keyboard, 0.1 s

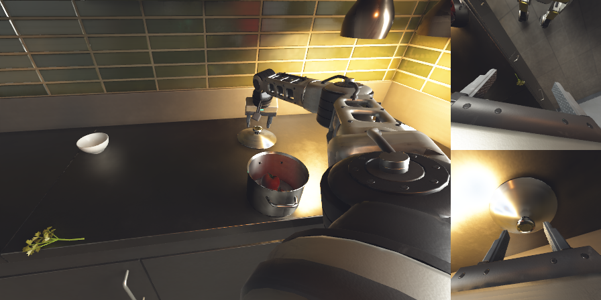R 132 385 717, 4 93 37, -100 0 10, 68. L -219 12 120, 0 100 0, -61 0 -80, 110. Camera 466, 0 58 81, 100 0 0

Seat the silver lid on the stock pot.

R> f6 w3
